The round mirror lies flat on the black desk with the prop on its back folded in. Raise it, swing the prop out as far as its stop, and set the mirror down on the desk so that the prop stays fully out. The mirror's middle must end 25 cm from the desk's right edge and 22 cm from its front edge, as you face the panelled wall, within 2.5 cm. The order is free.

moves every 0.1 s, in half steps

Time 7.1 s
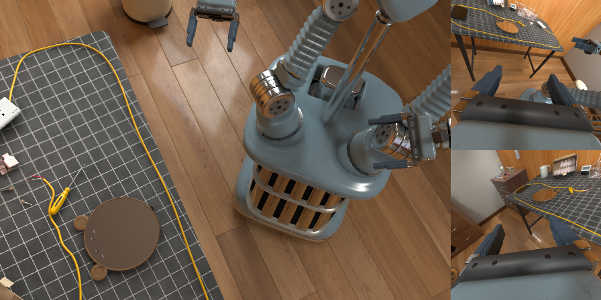C565 R516752440486530406403514519094e602747483 L612747374410543503492478597094e695744443

R500498500500500500481 L500498500500500500460
R494500494505502507500 L491498495500500500460
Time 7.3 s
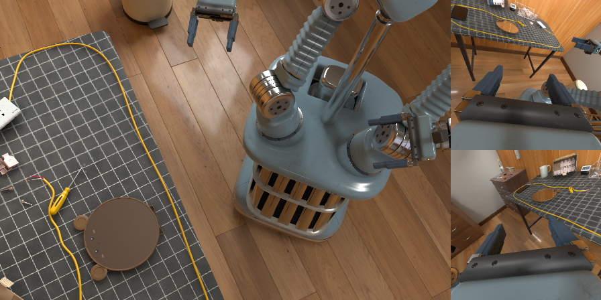C565 R516752440485530406403513519083e602747483 L612747374410543503492478597084e695744443

R486504485513504521500 L477498489500498500460
R471510470528506544500 L454500480500494500460
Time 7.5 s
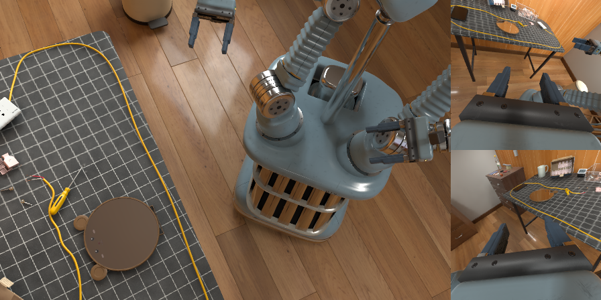C565 R515753438481534408402503521075e603747482 L609747373410543502491478597055e695743442

R457514459545508566500 L431500471498492499460
R449514452555508581500 L418502466497492501460
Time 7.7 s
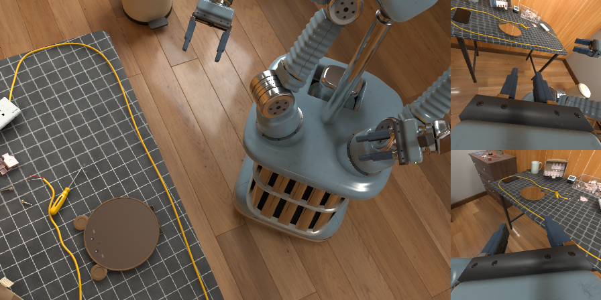C565 R510755434470543415405477522075e605747480 L602747370410543499489478597027e693741439

R445510452560504588500 L414504461497492501466
R444508453563500590500 L413506463497490501500
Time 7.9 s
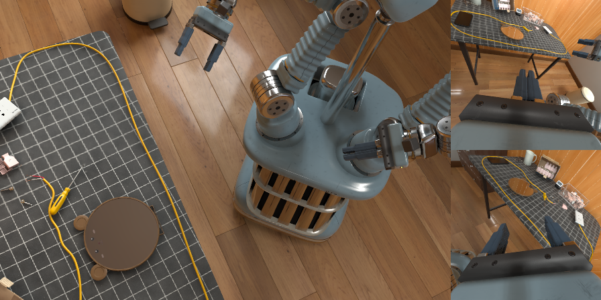C565 R506756430459548422413453518075e607747477 L595748367410543497487479597005e691739434

R444504453566498589500 L413506463497490501500
R447502453567494588500 L414508464497490501500
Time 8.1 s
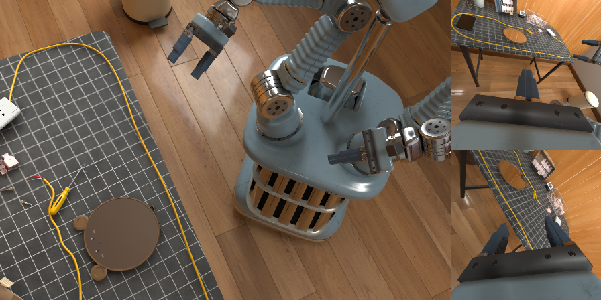C565 R500757426445549433431428503075e609747475 L587749364410543494484480597000e689737428

R447502453570490587500 L414510461497490501500
R445502452571486585500 L413514463498490499500
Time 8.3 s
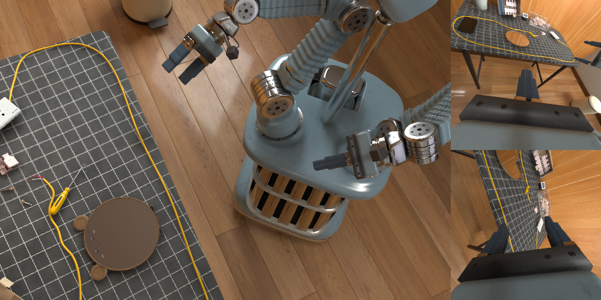C565 R494757420430545444461411476075e610747473 L576750359410543490480480596000e687736421

R446502450571484585500 L413516463498490499500
R448502446570482582500 L414518464497490501500
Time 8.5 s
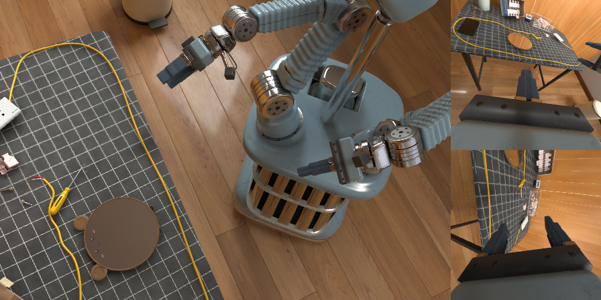C565 R488758415422537450489413453075e608746473 L567752356411544487477481595000e685735412

R451500449568480579500 L421514465496490502500
R458500453559480569500 L429510470498492503500e482516388
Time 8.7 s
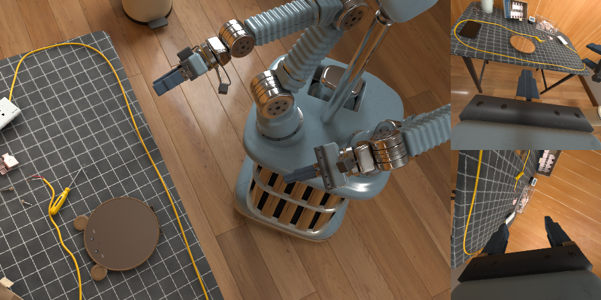C565 R484758411417530452507422438075e605744473 L562754353412544485475482595000e683736400

R468498460547482555500 L440508476499494502500e470510425
R474496469535484543500 L449510484497494501500e459500467
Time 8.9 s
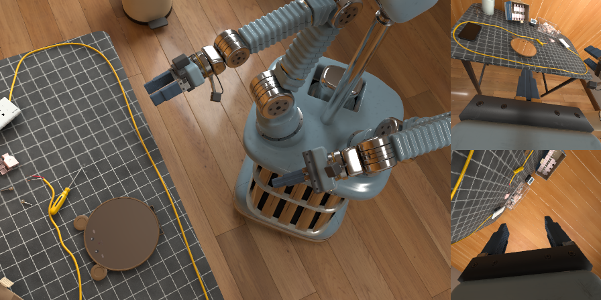C565 R480758406415520451529440425075e600743474 L554755350412543483472482594000e681737391

R478496471532486537500 L458508485497494501500e458494492
R476498470532484540500 L458510485497494501500e454494499
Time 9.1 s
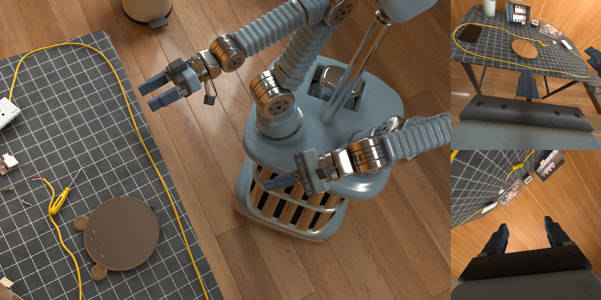C565 R478758403416515449540454421075e596741474 L550756348412543481471482594000e677736390

R470502460540480551500 L448514479498494499500e441494498
R464506451547474562500 L434520473498492499500e427496494
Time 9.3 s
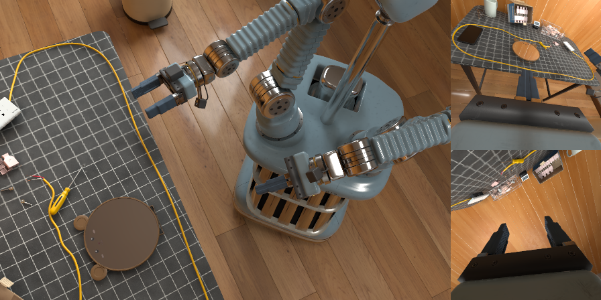C565 R474758399418508444553474419075e591739475 L544758346412543479469483593000e671736390

R463512441552470570500 L421526468498492499500e413498494
R466514436552464574500 L418530466497490501500e408504495
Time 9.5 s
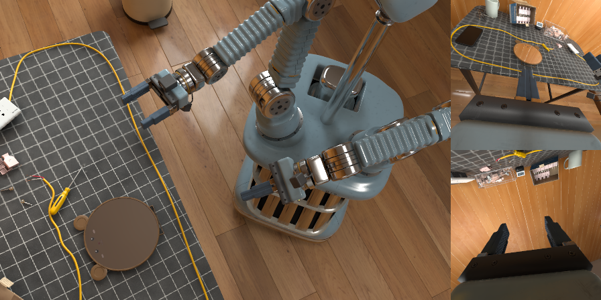C565 R470760393423500436564503423075e581737474 L536761343413544476466483593000e663736389

R469518434547460578500 L416532465497490501500e404508497
R474522434544454579500 L417532463497490501500e400514502
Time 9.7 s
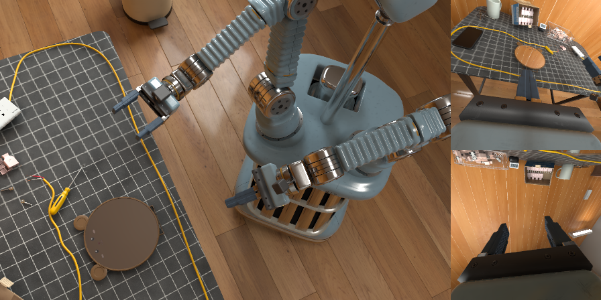C565 R467762386434492425569532436075e569736473 L528765339414543473463484592000e653737388

R478526434541450577500 L417534463497490501500e398518505
R480530435537446575500 L416536465497490501500e395526509
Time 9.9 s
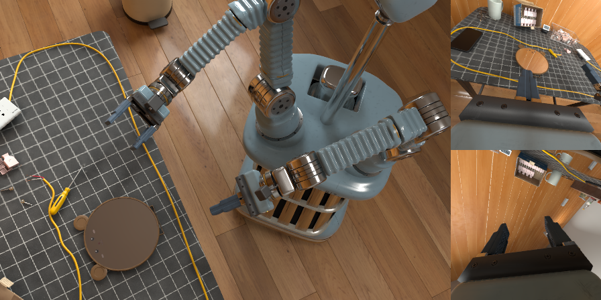C565 R464765379451489414567558454075e558735469 L519768336415543470460485590000e643738389

R482534436531440574500 L417540463497490501500e393534509
R482536439528436572500 L417540463497490501500e393544509
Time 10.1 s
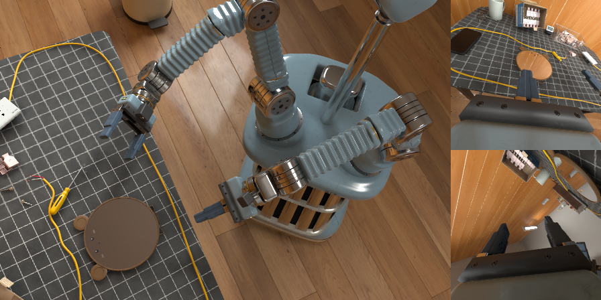C565 R463768374467489406561573470075e545736463 L513772333416543468458485590000e633741390

R485538443526430571500 L417542463497490501500e391552508
R486542448527428569500 L417544463497490501500e390562510
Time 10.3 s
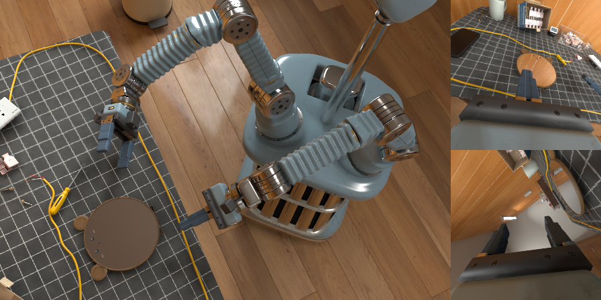C565 R460773367498495400541591495075e532740455 L502777329417543464454486588000e622746391

R486546453527428569500 L417546463497492501500e388576509
R486548460527430569500 L419546464497492501500e394590503
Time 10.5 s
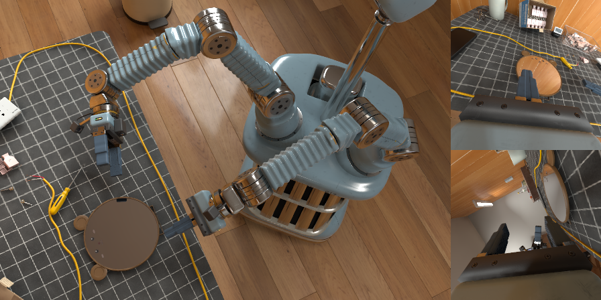C565 R459778363522508403518598512075e520747448 L494782325418543462452487587000e611753392

R488542470522442557500 L432540470497492501500e411586497
R490532481518460541500 L451530481e438570492
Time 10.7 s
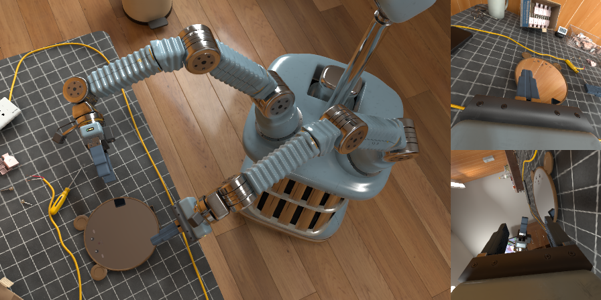C565 R457783360538521410497598521075e511754441 L487786322419543459450488586000e602762392

R496512491510480522500 L476512490499496502500e467542493
R499500497504492509500 Le485522494
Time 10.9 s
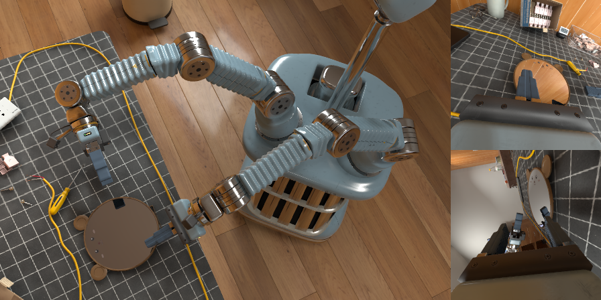C565 R457785359541526413490597524075e508758437 L484788322420543459449487585000e598766391

R502494501
hold
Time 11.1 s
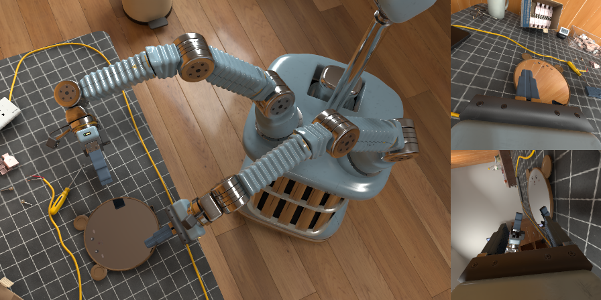C565 R457785359542526413489596524075e507759437 L484788322420543458449487585000e598767391

hold
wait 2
R503494502
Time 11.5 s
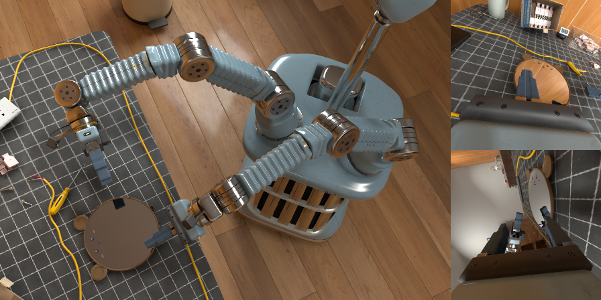C565 R457784359542526413489597524075e507758437 L484788321420542458449487585000e598767391

R503492502 L506494501
hold
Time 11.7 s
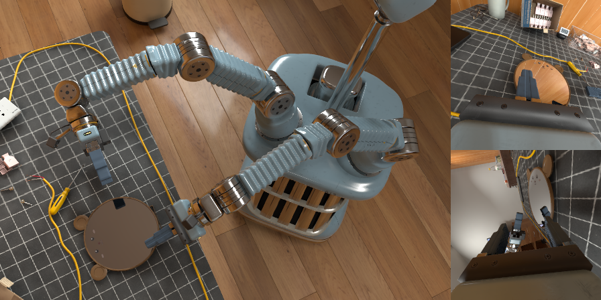C565 R457784359542526413489597524075e507758437 L485787321420542458449487585000e598767391

R504494500499500502500
hold
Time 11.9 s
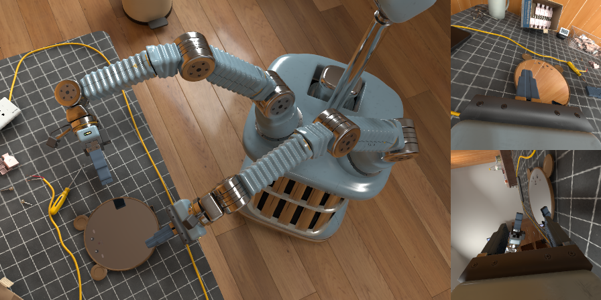C565 R457784359542526413489597523075e508758437 L485787321420542458449487585000e598766391

R502496501
R502498501 L502500501
R505514496 L495514497
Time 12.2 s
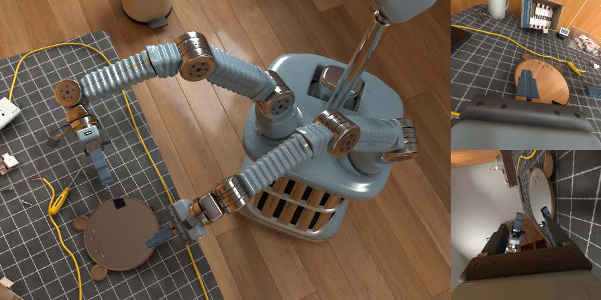C565 R457784359541526413489597523075e508758437 L485787321420542458449487585000e598766391

R509530489 L490530494
R509540484 L489540491
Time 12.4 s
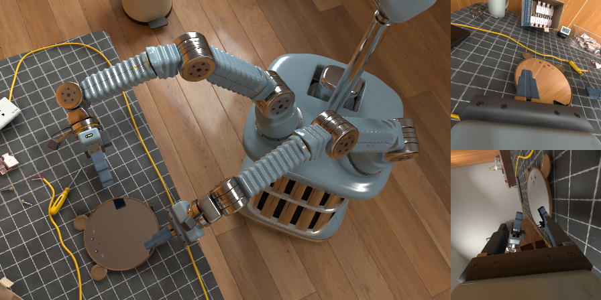C565 R457787358541526413489597523075e507758437 L484790321420543458449487585000e597768390

R511536485 L490538494
R509526489 L495530497
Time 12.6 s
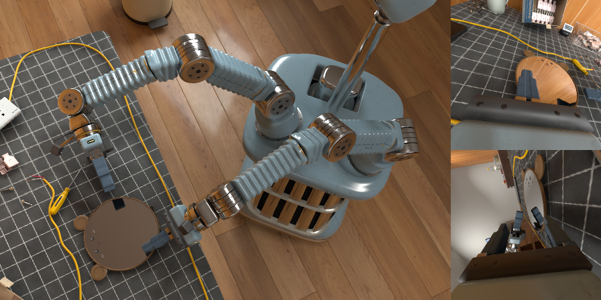C565 R458791356541526413489597523075e507759436 L482795320420542458449487585000e596770389

R508516491 L497526498
R508508491500500500500 L500518500
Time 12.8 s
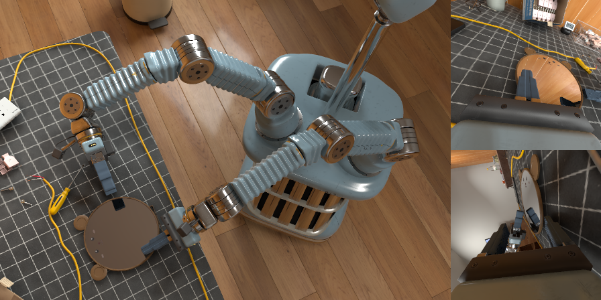C565 R459793355541526413489597523075e507759436 L482797320420542458449487585000e596771389

R510502487 L503514499
R511498481
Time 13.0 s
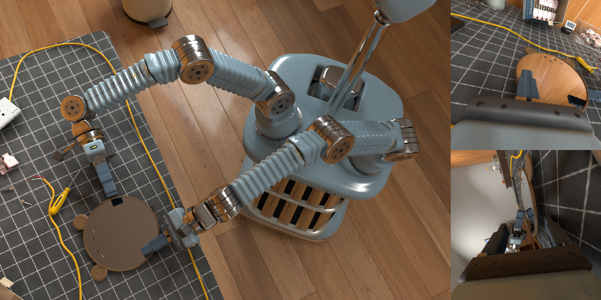C565 R459794354541526413489597523075e507759435 L482798319420542458449487585000e596771389

R514496476
R515496474 L501506503
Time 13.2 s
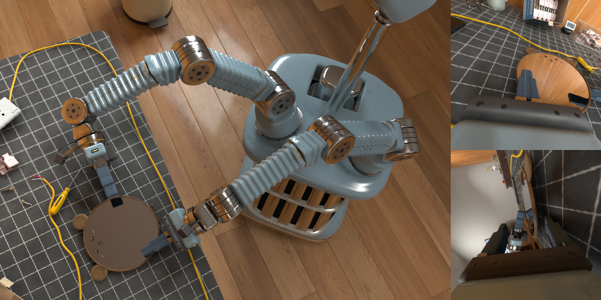C565 R460794352542526413489597523075e507759435 L482799319419541458449487585000e596771389

R514496476
R512496479
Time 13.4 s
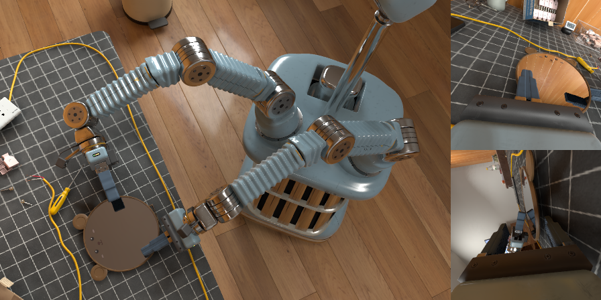C565 R462794349542526413489597523075e508759434 L482799319419541458449487585000e596771389

R509496484500500500492 L502504504
L502496504
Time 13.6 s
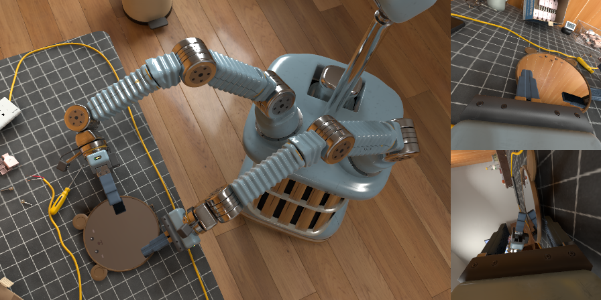C565 R462794347542526413489597523072e508759433 L482799319419541458449487585000e596771389

R503496499500500500460 L504484505
R502496501500500500463 L512470507
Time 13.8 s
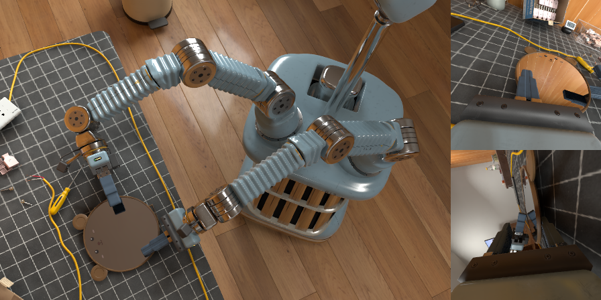C565 R462794347542526413489597524053e508759433 L482798320420542458449487585000e596771389

R503494502499500502460 L525456512
R503494502499500502461 L543454521
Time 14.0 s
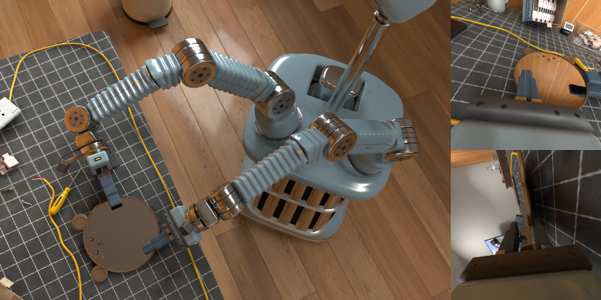C565 R462794347542526413489597523024e508759433 L484794320420542458449487585000e598768390

L556454530
L561460533
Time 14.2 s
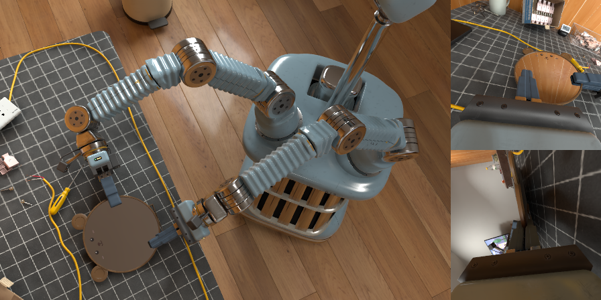C565 R463794347542526413489597523008e508759433 L489790323420542458449487585000e602761393

R502494501 L557470533
R502484504499500502500 L539476525500502500500
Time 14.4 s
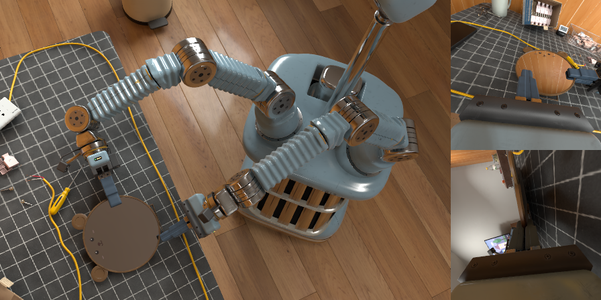C565 R463794347541526413489597523007e508759433 L494787326420542458449487585000e608755396

R503470506498502503500 L523476520500506500500
R503448515492502509500 L517472526499510497500
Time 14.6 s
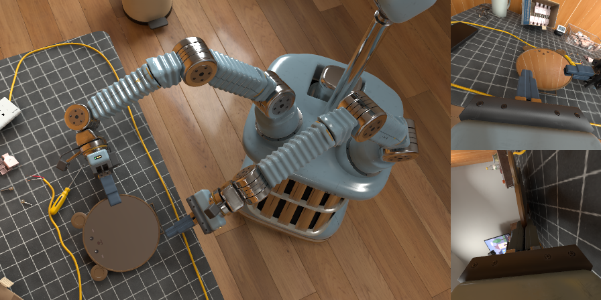C565 R463792348541526413488597523007e509758434 L497785328419542459450487586000e611752396

R503434523485504514500 L518468536499516497500
R502428532479504520500 L516474544499518497500
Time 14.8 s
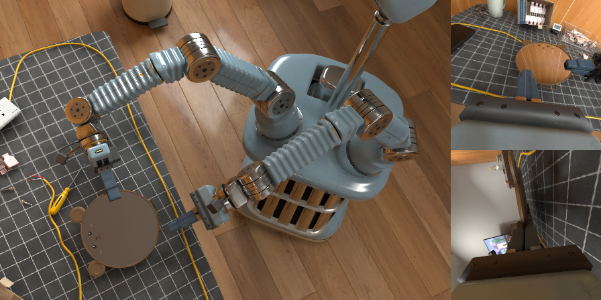C565 R463786350539524411483597519007e511755436 L498783331417543463454488588000e614750396

R501434538478506522500 L510482543499518497500
R499442546479506525500 L499494546498518496500
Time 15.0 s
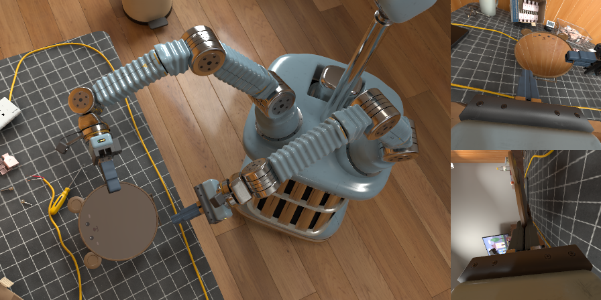C565 R463781352536522409478597514007e514752440 L499781335416543467458489590000e617748395

R498450552478506526500 L492498546498518496500
R500458556477506528500 L481506549499518497500
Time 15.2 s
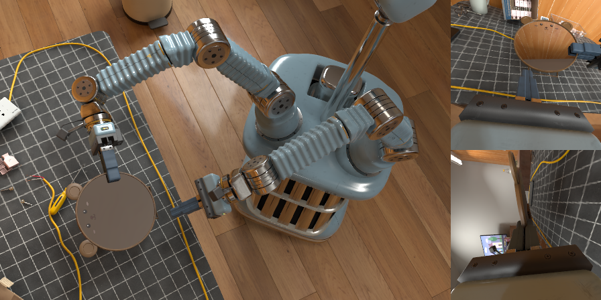C565 R462776357532518407470595508007e517749443 L499781339415544471464490593000e618747395

R499466557475506527500 L476508546499516497500
R497476549481506521500 L475510539498514499500
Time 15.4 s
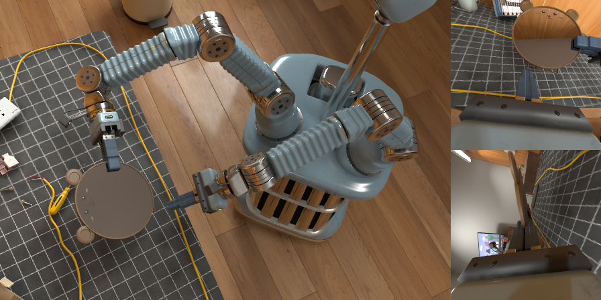C565 R462772363528512405459591500007e520747447 L496782345414545478470491595000e618748395

R498484536486504515500 L482506527500510500500
R502490517 L490504513
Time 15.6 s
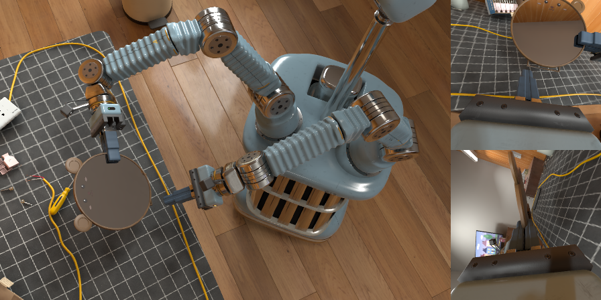C565 R462771367526510404454589497007e521746448 L494783347413545480474491596000e617749394

R502494508496500502500
hold
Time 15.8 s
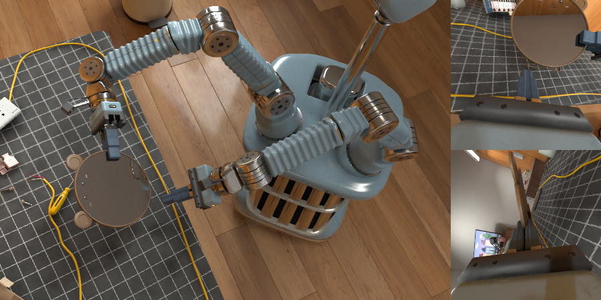C565 R462770368525509404453588496007e521746449 L493784348413545481475491596000e616749394

hold
hold
L488504500
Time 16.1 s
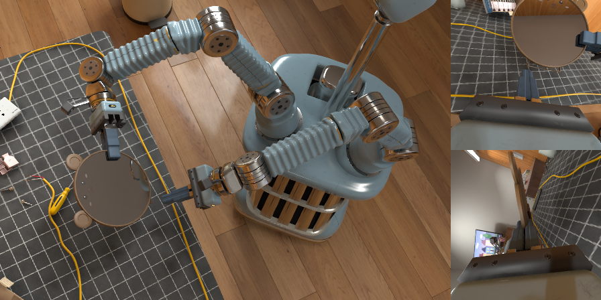C565 R461771368525509404453588496007e521746449 L493784348413545481475491596000e616749394

L474512497500502500500
L466516494
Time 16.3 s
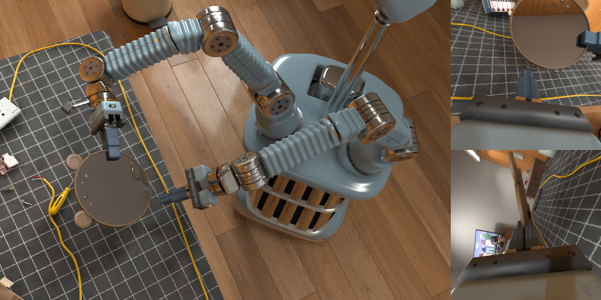C565 R461771368525509404453588496007e521746449 L490785348413545482475491596000e614751393

L471514495
R502494501497500501500 L474520497
